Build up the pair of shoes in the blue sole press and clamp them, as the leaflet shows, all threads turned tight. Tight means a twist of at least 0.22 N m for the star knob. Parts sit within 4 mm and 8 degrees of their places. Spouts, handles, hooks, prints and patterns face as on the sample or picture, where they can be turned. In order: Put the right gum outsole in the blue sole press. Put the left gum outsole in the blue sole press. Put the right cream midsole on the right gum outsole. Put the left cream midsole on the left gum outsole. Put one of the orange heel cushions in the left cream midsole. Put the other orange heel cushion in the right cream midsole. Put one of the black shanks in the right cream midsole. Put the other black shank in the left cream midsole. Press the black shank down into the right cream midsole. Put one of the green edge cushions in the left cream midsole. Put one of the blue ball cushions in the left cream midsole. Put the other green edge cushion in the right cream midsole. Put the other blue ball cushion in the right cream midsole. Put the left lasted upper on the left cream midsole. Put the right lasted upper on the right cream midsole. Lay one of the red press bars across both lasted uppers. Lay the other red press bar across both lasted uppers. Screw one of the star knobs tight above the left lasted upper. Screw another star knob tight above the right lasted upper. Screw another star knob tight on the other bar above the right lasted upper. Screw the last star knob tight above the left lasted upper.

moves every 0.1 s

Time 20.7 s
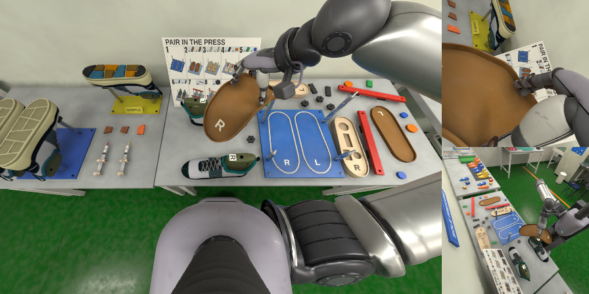C566 R519567317498600502432497573078t513498605i520589604m506588606r491533556e598536260 E500566

Rm498532485
hold
B503497500
Rt505463481i500506497m497532485 B511488500
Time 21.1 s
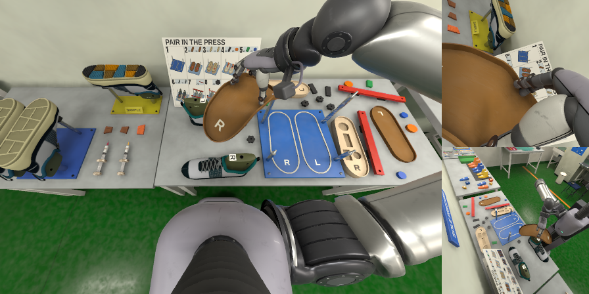C566 R519567317498600502432497573078t513498606i520589604m506588606r491533556e599536261 E500566

B522476500
B531465501
B536460501
Rt504463480 B535461501
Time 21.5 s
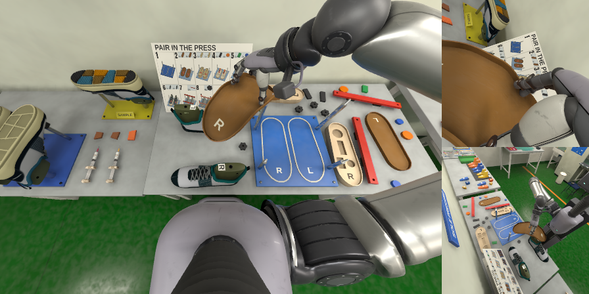C566 R519567317498600502432497574077t514498606i520589604m505588606r491533556e598536261 E500566

B529468500
Rt504463480 B519479500
Ri501508497m497534485
hold
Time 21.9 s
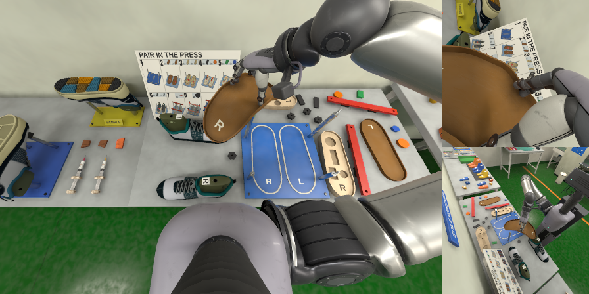C566 R518567316497600502432497574077t514498606i520588605m505587606r491533556e597535259 E500566

hold
Rm498533485
Rt504463481i501508497
hold
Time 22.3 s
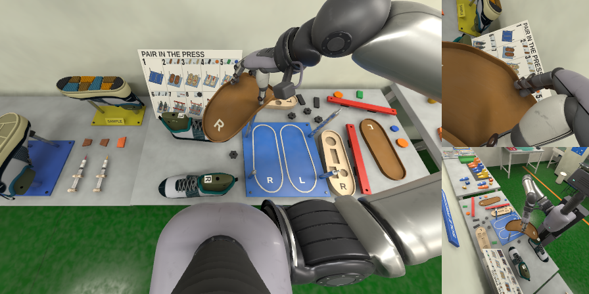C566 R519567317498600502432497573077t514498606i520589604m505588606r491533556e599536261 E500566

hold
hold
hold
hold
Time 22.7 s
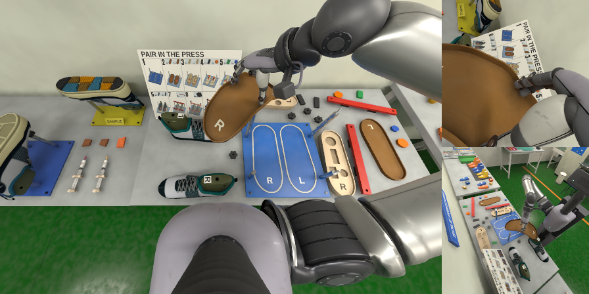C566 R519567317498600502432497573078t514498606i520589604m505588606r491533556e598536261 E500566

hold
Rt504462480i502507497
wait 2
Ri502506497
Rt504462479i501505497
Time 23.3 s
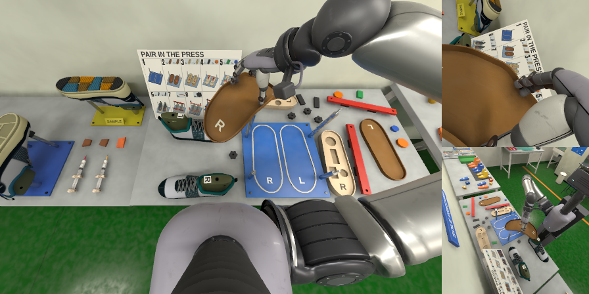C566 R519567317498600502432497573078t513498606i520589604m505588606r491533556e598536260 E500566

Ri501504498
Ri501502500
Ri501500501
Ri501498501
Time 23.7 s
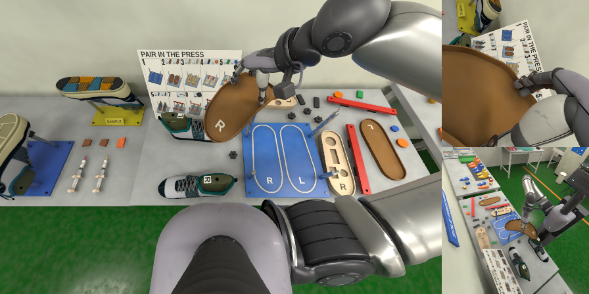C566 R519567317498600502432497573078t513498605i520589604m505587606r491533556e598536260 E500566

Ri500497501
Rt505463479i500497501
R500498499i499501500
R509490497i500503500
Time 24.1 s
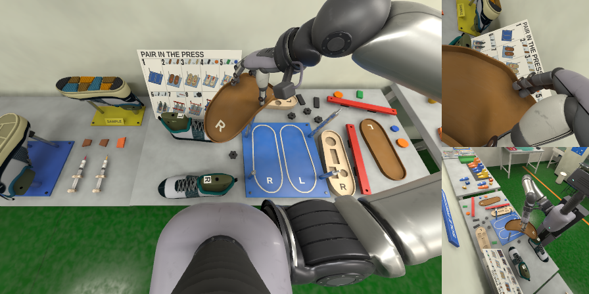C566 R519567317498600502432497573077t513496605i520586605m505586606r491533556e598536260 E500566

R521482494
R535486490500498500500i500502499
R544499488500495500500i500503499
R544515488500489500500
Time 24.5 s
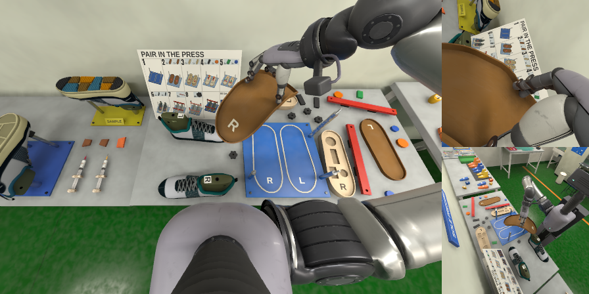C566 R529563314497600502431497572077t513496605i520587605m505586606r491533556e603543255 E500566

R538525490500483500500
R530532492500479499500t504464479
R525535493500477499500i500503499
R521538494500477499500t503464479i500504499
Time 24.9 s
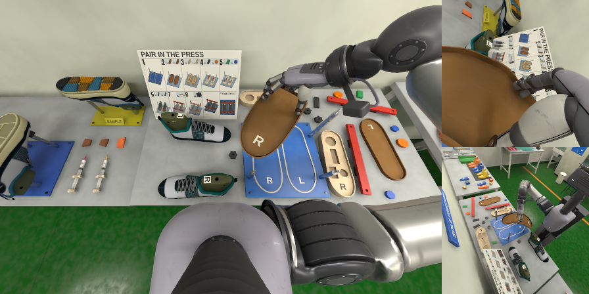C566 R541573311497600502417497555077t512497605i520587605m505586606r491533556e608557248 E500566

R520541494500477500500
R518547495500477500500t503464479i500505498
R517553495500477500500
R514558496500479499500t504464480i501506498
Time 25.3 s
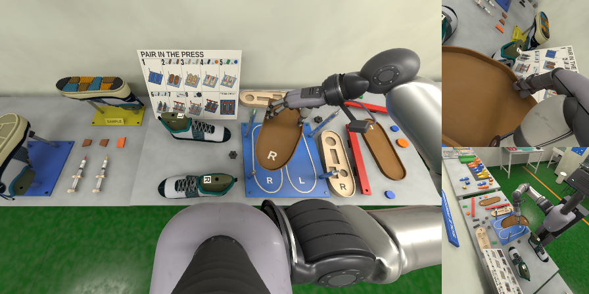C566 R548589309496600501405496530077t511497605i519587605m505586606r491533556e609566244 E500566

R512561497500481499500t505464481
R509563497500483499500t506464481i501507498
R507564498501485500500t506464481m499534485
R505563498501489500500t506464481
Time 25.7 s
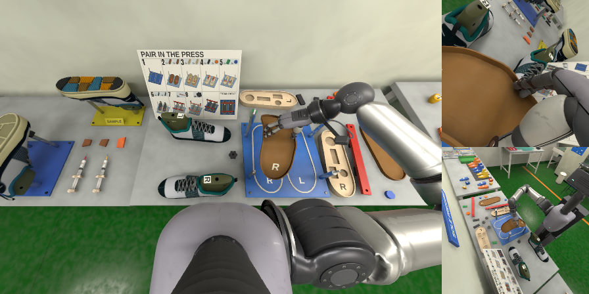C566 R552614308496600500400496508078t512497605i520588605m505587606r491533556e610570243 E500566

R503561499501491500500i501507498
R501552499i501507497m499534485
R500543500500497499500t505464480
R499533500t504464480
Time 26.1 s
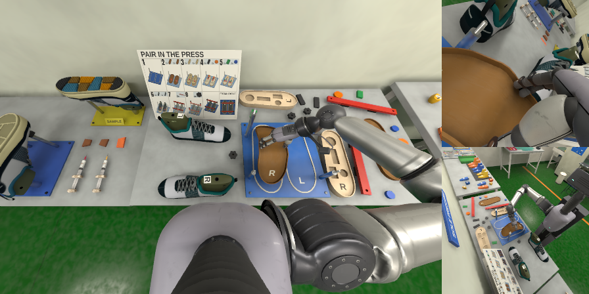C566 R552630308496600500400496502078t513497605i520588604m505587606r491533556e609569247 E500566

R499527500
R499524500
R499524500t503463479i500507497
R499524499
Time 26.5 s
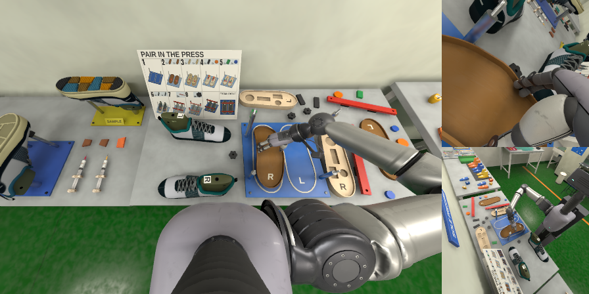C566 R552639308497600500400497501078t513498605i520589604m505587606r491533556e609567251 E500566

R499524500
R499524500t503463479
R499523500t502463480i500506498m499534485
R499517500t501463480i500505498
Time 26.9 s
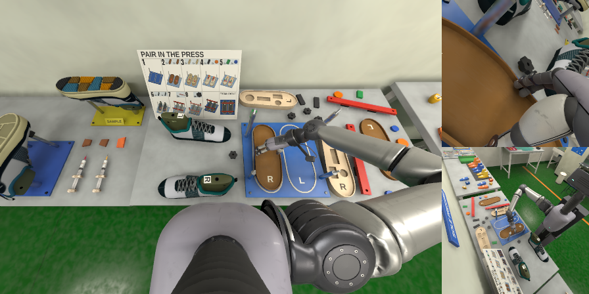C566 R552648308497600500400497501078t512498605i520589604m505587606r491533556e608566256 E500566

Ri500504499
R499502501i500502499
Rt502463479i499501499
Ri499501499
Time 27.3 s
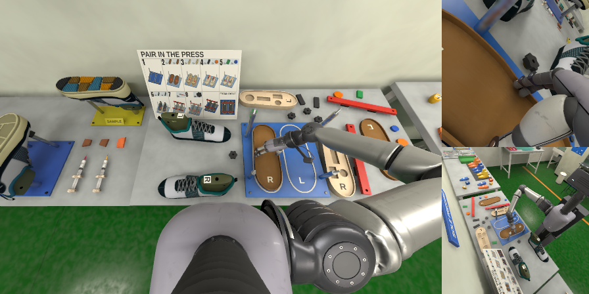C566 R552651308497600500400497501078t511497605i520588604m506587606r491533556e607566258 E500566

Ri499499500
Rt501464480i499496502
Ri499495502
Ri500500501
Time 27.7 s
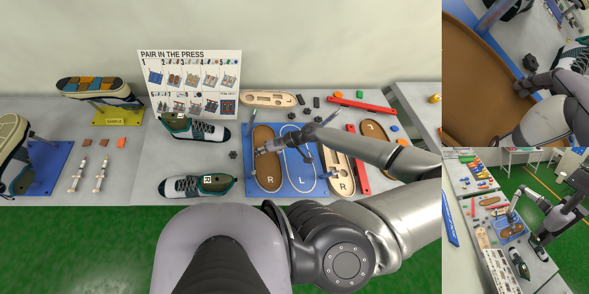C566 R552650308497600500400497501077t511497605i519585605m506586606r491533556e607566257 E500566

Ri501503499
Rt502465480i501504499
hold
Ri500502499
Ri500503499m498534484
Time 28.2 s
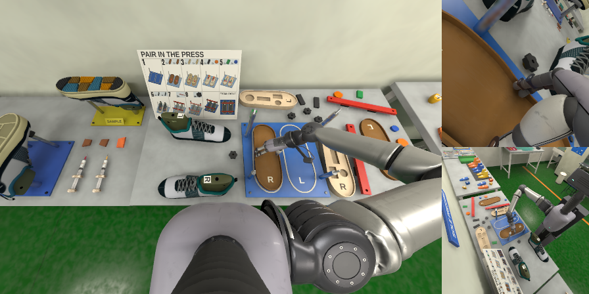C566 R552650308497600500400497502077t511497605i520587605m506586606r491533556e607566257 E500566

hold
R499500500500500499500
R498501500500501497500i501504499m497535485
R498501499t503465481
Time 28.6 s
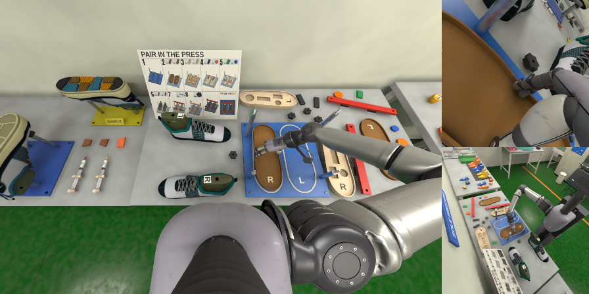C566 R552651308498600500400498502077t511497605i519587605m506586606r491533556e607566258 E500566

R498503499501501497500i501505498
R499504499
R499504500i501506498
hold
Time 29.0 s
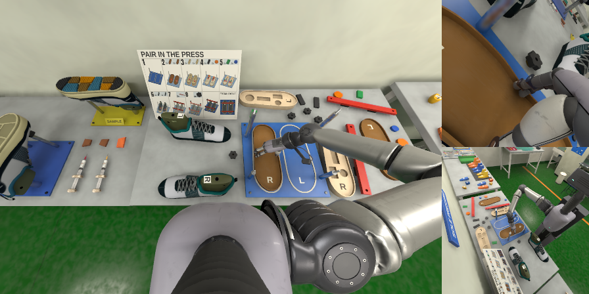C566 R552652307500600501400500503077t511497605i520588605m505587606r491533556e607565258 E500566

R499502500
Rt504464480
Ri501506497
Rt503473488i501502499m498525490
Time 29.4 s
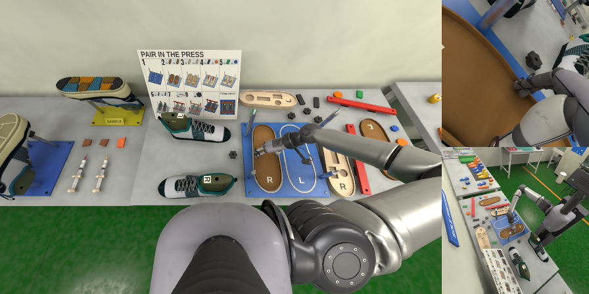C566 R552652307500600501400500503078t511497605i520588605m505587606r491533556e607566258 E500566

R499500500t502494497i500494500m500504498
R499497500t502499499i500492501m500499499
R499491500t501501499m500496500
R499486500m500495500
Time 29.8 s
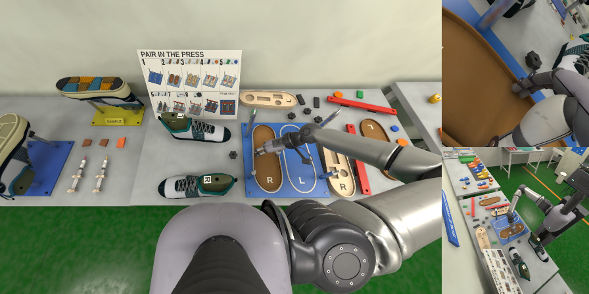C566 R552651307500600501400500503073t513498605i520581605m505585605r491533556e607565257 E500566

R502479500t500501499m500495500
R508473500t500508501i500494501m500496500r500500499
R523470500499500500500t500501500i500499500m500499500r500501500
R542470501
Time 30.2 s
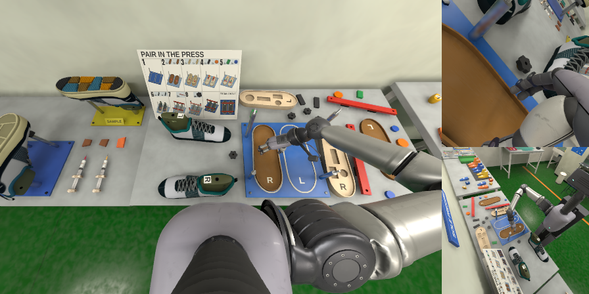C566 R555643307501600501400500503064t513502605i520577606m505580605r491534555e609567250 E500566

R560475501
R571480501499499501500
R576486501r500499500
R578490502
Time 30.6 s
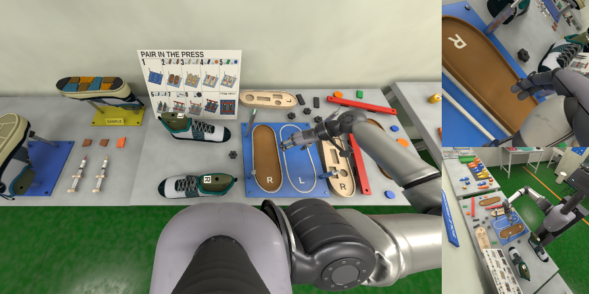C566 R577635308499600500400499502068t512499604i520579605m505580605r491534556e609575239 E500566

R575493501
R569495501500499500500
R550496501
R528498501
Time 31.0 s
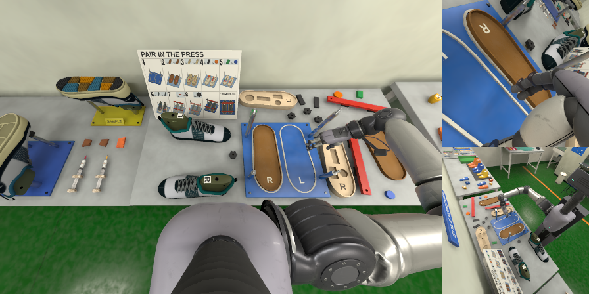C566 R601633308498600500400498501068t512499604i520579605m505580605r491533555e609574241 E500566

hold
hold
hold
B500499500
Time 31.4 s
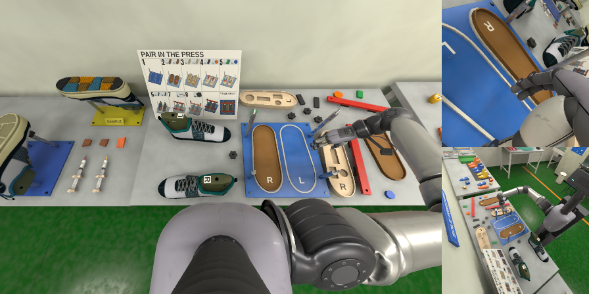C566 R603633308499600500400499501068t512499604i520579605m505580605r491533555e609573242 E500566

B501492500
B503480500
B505467500
B507456500
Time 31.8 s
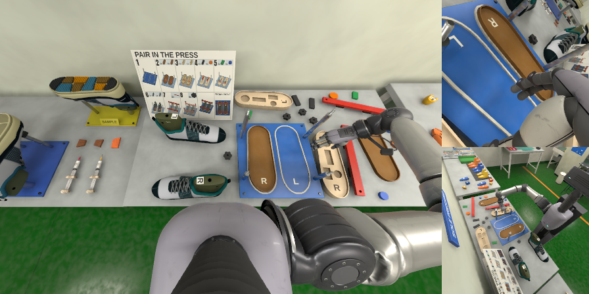C566 R604633308499600500400499501068t512499604i520579605m505580605r491533555e608573242 E500566

B509446500
B510439500
B510435499
B510434499
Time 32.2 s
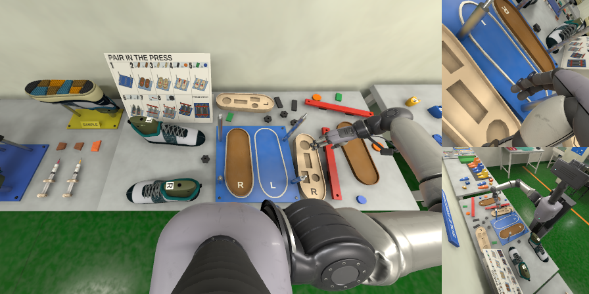C566 R604633308499600500400499501068t512499604i520579605m505580605r491533555e606573241 E500566

B511434500
B510438500
B509444500
B508452500
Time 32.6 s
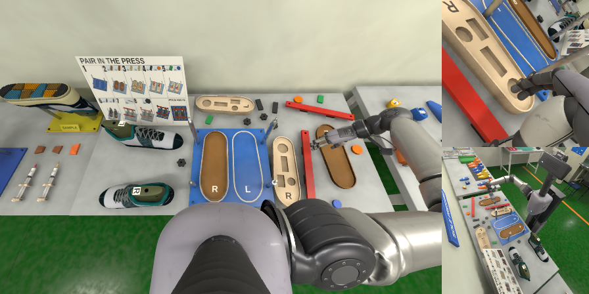C566 R603634308499600500400499501068t512499604i520579605m505580605r491533555e606573241 E500566

B506462500
B504474500
B502488500
hold
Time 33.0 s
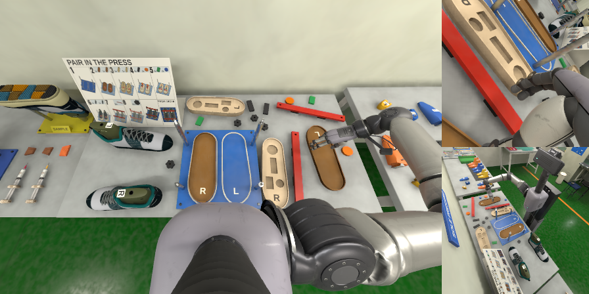C566 R602634308499600500400499501068t512499604i520579605m505580605r491533555e608573241 E500566

hold
R515497500 B500500500
R534499500500500501500
R547502501
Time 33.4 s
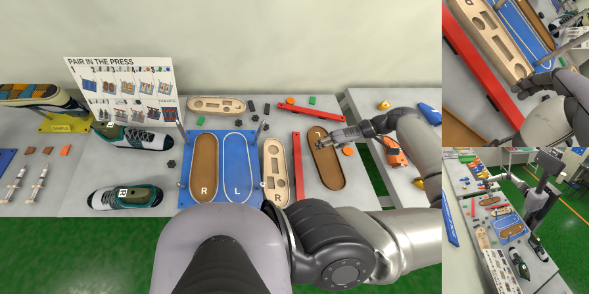C566 R612633308498600500400498501068t512499604i520579605m505580605r491533555e609569246 E500566

R545505501500499501500
R530503502
hold
hold
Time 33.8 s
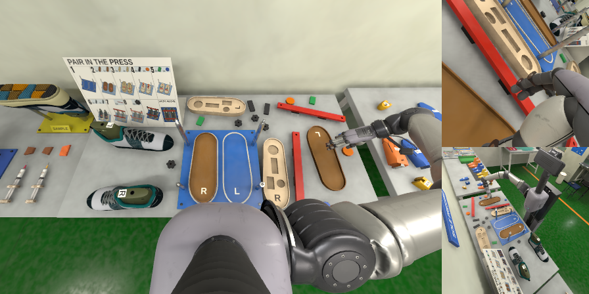C566 R620634308497600500400497500068t512499604i520579605m505580605r491533555e608566252 E500566

R500500499
hold
R499502499
R500514499
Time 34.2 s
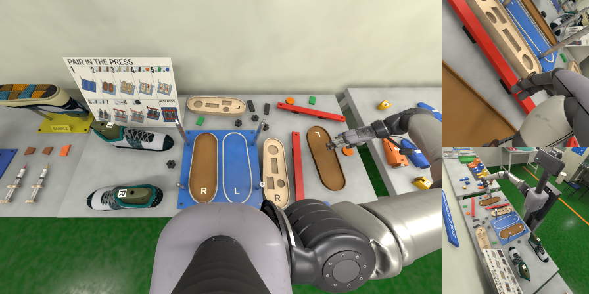C566 R620635308498600500400498500068t512499604i520579605m505580605r491533555e608566253 E500566

R501529499
R501540499
R500543500
R499537500
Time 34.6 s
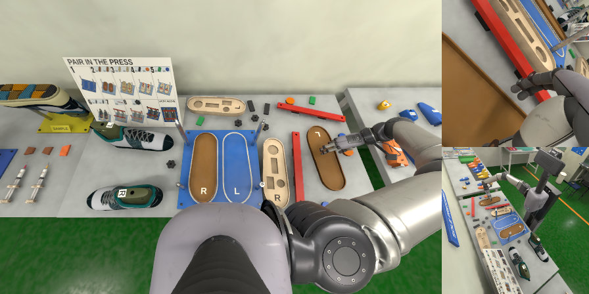C566 R621648308497600500400497500068t512499604i520579605m505580605r491533555e606567260 E500566

R498529500
R498521499
R499514499500500500500
R499508500
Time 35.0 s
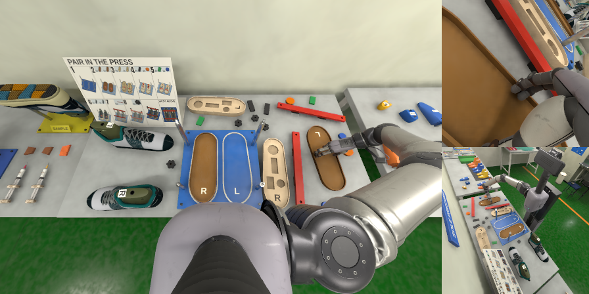C566 R620655308497600500400497500068t513499604i520579605m505580605r491533555e604571265 E500566

hold
hold
hold
R500502499t499496500i500504500m500503500
R500503499t499489498i500508500m500510500
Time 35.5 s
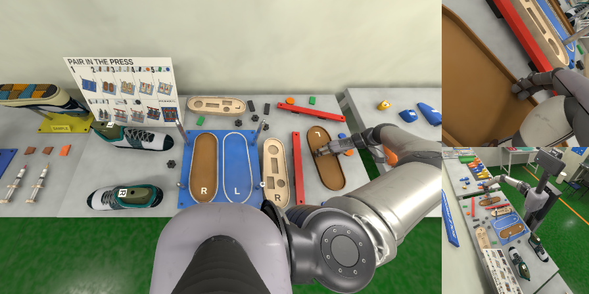C566 R621656308498600500400498500071t513499605i520582605m505582605r491533555e605572266 E500566

Rt499487497m500509500
Rt499487496
Rt499488496i500505499m500506500
Rt499487496i500506498m500507500
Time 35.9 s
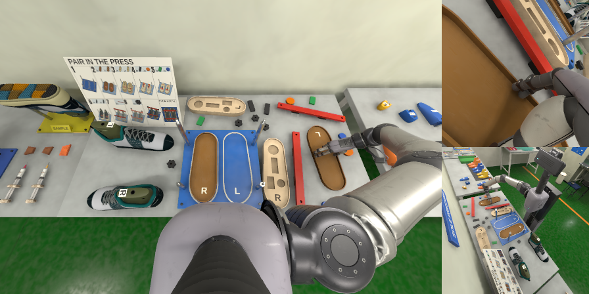C566 R621656309498600500400498500077t513495604i520584606m506584606r491533555e605572266 E500566

Rt500488496i500507497m500508499
Ri500508497m500509499
Ri500509497m500510499
R500502499i500510496m499511498
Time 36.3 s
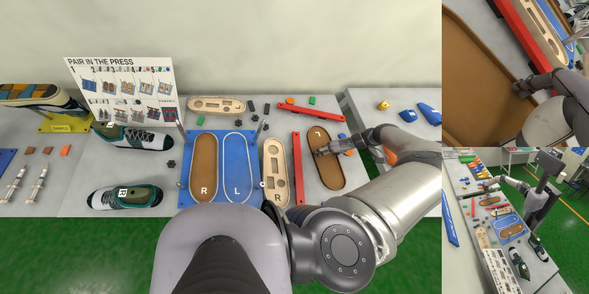C566 R621656309497600501400497500077t513496604i520585606m505585606r491533555e605572266 E500566

R499497499t498487495i500510496m499512498
R499490499t497486495i501510496m499512498
R499479500t501485495i501510496m500512498
R499466500t502484494i501510496
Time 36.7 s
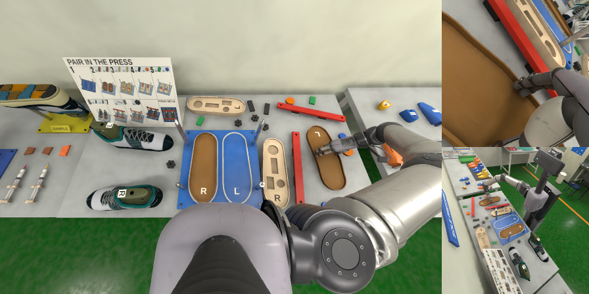C566 R620652308497600500400497500078t512497604i520588604m505588606r491533555e605570264 E500566

R498452499t504483494i501510496m500512497
R498442499t502482493i501510496
R499436499500502500500t502481493
R499433499500504500500t501480492
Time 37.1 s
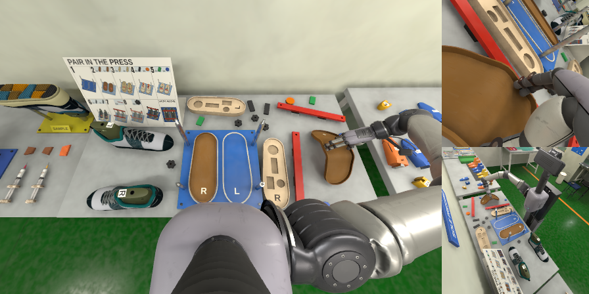C566 R621633308498600500400498501078t515498604i520588604m505588606r491533555e608565254 E500566

R498432500500506500500t500479491m499512496
R497431500500509500500t499478491i500508496
R496431501499512500500t498477490m499513496
R495432501499515500500t496477489i500508496
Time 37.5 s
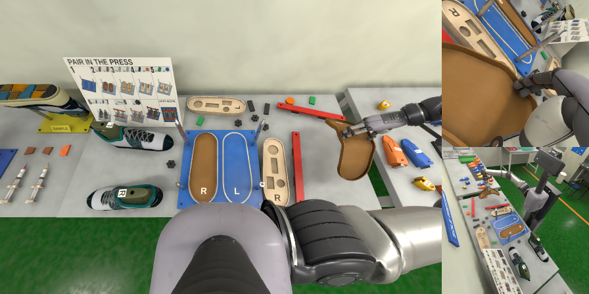C566 R620610308498600500401498512078t514497604i520587604m505587606r491533555e609569245 E500566

R491434503499518500500t500475489i500505499m500515496
R488438504500521500500t501474488i500503500
R484445505500523501500t502473487i500502500
R481452506500523501500t500472486m500517495e501499493
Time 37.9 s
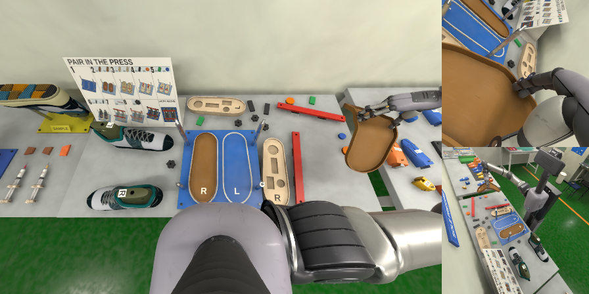C566 R616589310498600501407498536077t513495604i520585605m505585606r491533555e609571242 E500566

R478460508500523501500t500472486m500519495e501498493
R475465509500523500500t501472485i500503499
R473471510500524500500t501472485i499503499m499522494
R472474511500524500500t501471484i499502499m499523493
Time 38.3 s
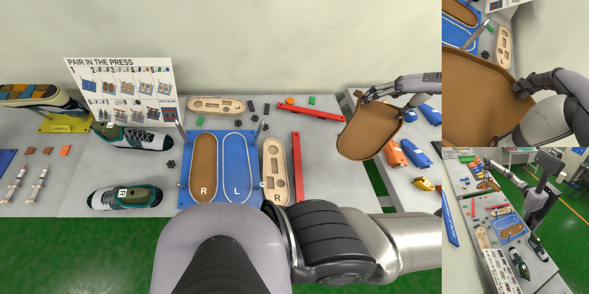C566 R608578313498600501420498560077t512493604i520583606m505583606r491533555e610571240 E500566

R470478511500524501500i499502500m499525493
R469481512500523501500t501471483i499501500m500526492
R467483512500523500500t501470483i499500500m500528491
R466485513500523500500i500502499m500529491
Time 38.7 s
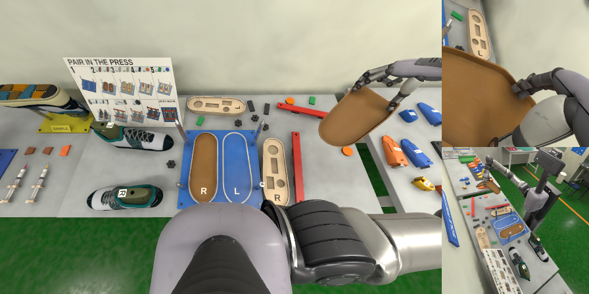C566 R598572317499600502440498580077t512492604i519582606m506583606r491533555e610571240 E500566

R464488513500524500500t501471484m499530490
R464490513500524501500i500501500m499532489
R463491513500524501500i500500501m499533489
R463492514500523500500t502472485i500499501m498533488
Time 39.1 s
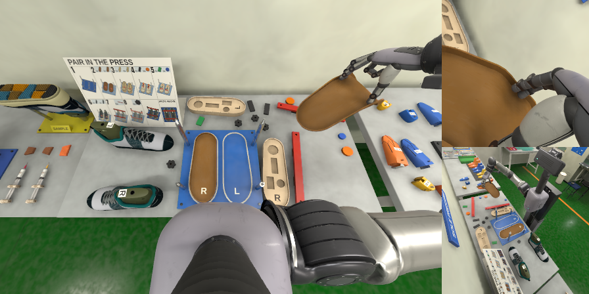C566 R586569322499600502465498594078t511493604i519583606m506584606r491533555e610569241 E500566

R462493514500523500500i500500499m498534487
R462495514500523500500i501504499m498535486
R463496514500523501500t503471484i501507498m498536485
R466497513500521501500
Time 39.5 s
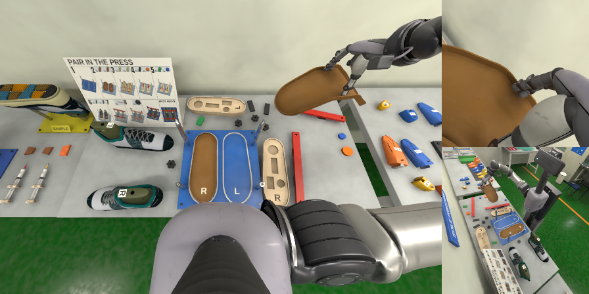C566 R574567327499600502491498600078t512495605i519584606m506586606r491533555e609561246 E500566

R476498509500514501500i501506498m498536485
R487499504500507500500i501507498
hold
Rt503468483i501507497m497534484
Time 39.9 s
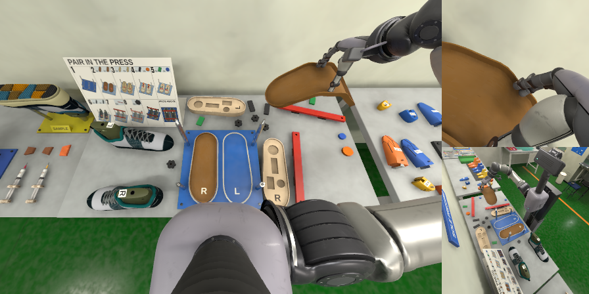C566 R570567329500600502501498600078t513497605i520587605m506588606r491533555e608556249 E500566

Rt503467483
hold
Ri501506498
Rm497532485 B498500500
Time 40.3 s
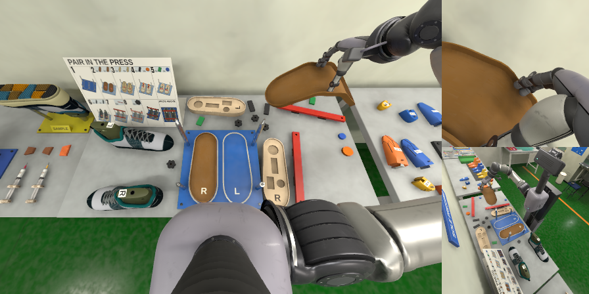C566 R570567329499600502501498600078t514497606i520588604m506589606r491533555e608556249 E500566

Rt502465482 B489500500
Ri501506497m496532485 B475500500
R498497496501500500500 B460500500
Ri501507497 B449500501
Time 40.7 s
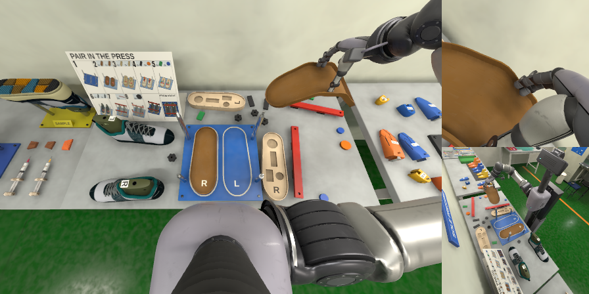C566 R570567328499600502501498600078t514497605i520588604m506589606r491533555e608556250 E500566

Ri501504499 B441500501
Ri501502500 B437500500
R499500501t502464481i501501500 B437500500
B441500500
